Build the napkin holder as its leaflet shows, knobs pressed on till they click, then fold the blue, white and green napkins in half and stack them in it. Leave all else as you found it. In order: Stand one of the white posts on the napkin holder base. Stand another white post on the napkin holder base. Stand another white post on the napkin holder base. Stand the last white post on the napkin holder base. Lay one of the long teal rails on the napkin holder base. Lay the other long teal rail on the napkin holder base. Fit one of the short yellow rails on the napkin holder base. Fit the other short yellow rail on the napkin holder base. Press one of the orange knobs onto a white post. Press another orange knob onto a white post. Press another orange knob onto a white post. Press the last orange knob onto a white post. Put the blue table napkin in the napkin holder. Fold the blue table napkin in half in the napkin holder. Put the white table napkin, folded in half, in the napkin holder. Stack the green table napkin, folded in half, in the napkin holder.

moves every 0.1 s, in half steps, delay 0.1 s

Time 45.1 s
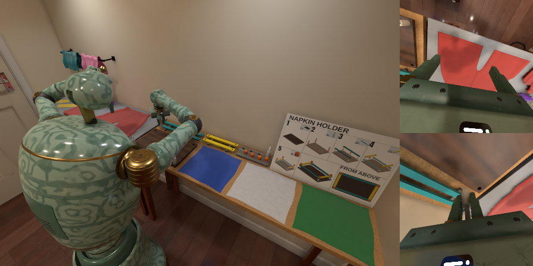C534 R433653499489596528406500465016e486611430 L354628499500600499411500546110e291600475

R457516525502494500500
R478508512502496500500
hold
hold
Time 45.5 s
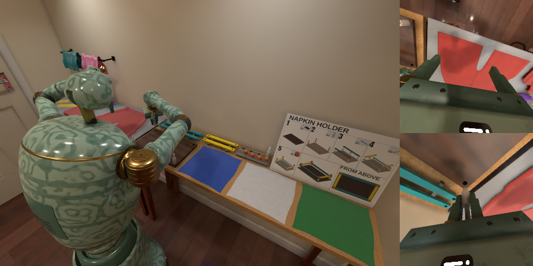C534 R423657504488595528409500459016e475613434 L354628499500600499411500546110e291600475

hold
R500512498
R500522498
R502520498
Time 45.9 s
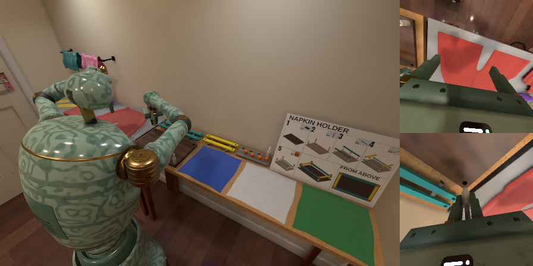C534 R423658505487595528409500459016e475614434 L354628499500600499411500546110e291600475

R500514500
R500512500
R500512498
R500514498
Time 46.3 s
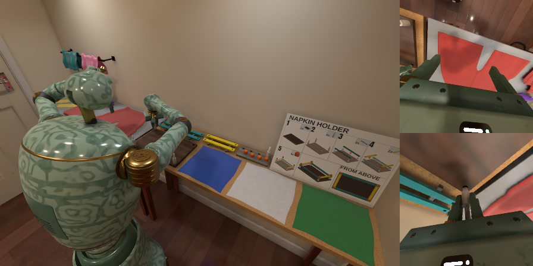C534 R423662505487595528409500459016e475617434 L354628499500600499411500546110e291600475

R500514500
R500516498
R502514498
R500510498
